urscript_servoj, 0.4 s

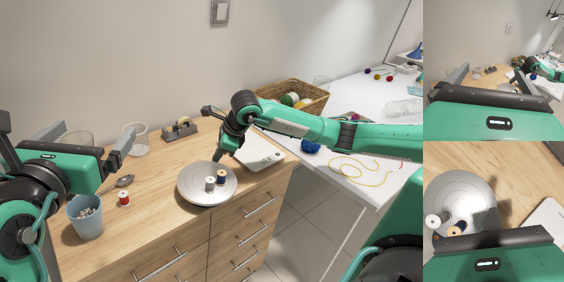R joints 57 19 -60 102 -132 96 16, 602 -7 79, 29 17 -94, 75 -65 12, 0. L joints 15 35 28 131 -93 71 -15, 511 333 346, 74 -67 -7, -67 -74 1, 110. Torso joints 590. Camera 124 394 588, 64 -50 -58, -59 -81 5
servoj([0.9900, 0.3240, -1.0408, 1.7775, -2.2974, 1.6771, 0.2720]) # right
rq_move(255) # right
servoj([0.2558, 0.6052, 0.4896, 2.2778, -1.6316, 1.2327, -0.2625]) # left
rq_move(0) # left
set_torso([0.590])

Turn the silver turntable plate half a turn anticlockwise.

servoj([0.9807, 0.3097, -1.0598, 1.7292, -2.3181, 1.6351, 0.2552]) # right
servoj([0.2565, 0.6051, 0.4880, 2.2751, -1.6319, 1.2322, -0.2641]) # left
